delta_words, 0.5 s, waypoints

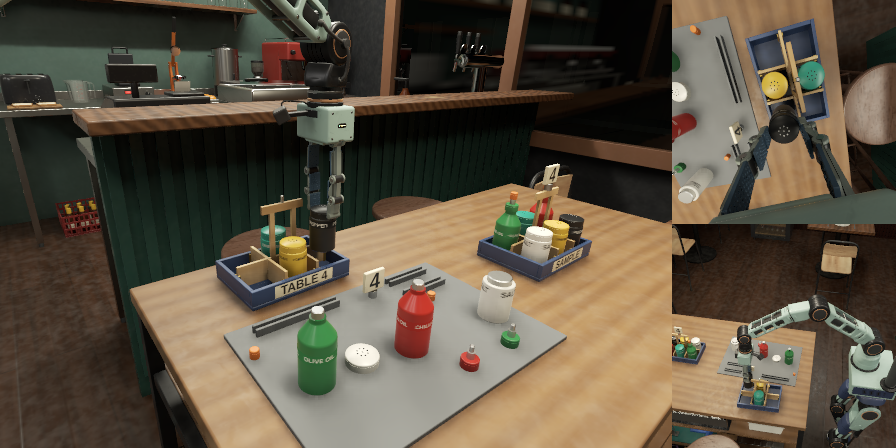R -18 259 751, 0 100 0, -63 0 77, 48. Base. Camera 416, 1 37 93, 100 -2 0

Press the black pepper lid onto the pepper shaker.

R down 19 tipaway 0 close 12 B500500500
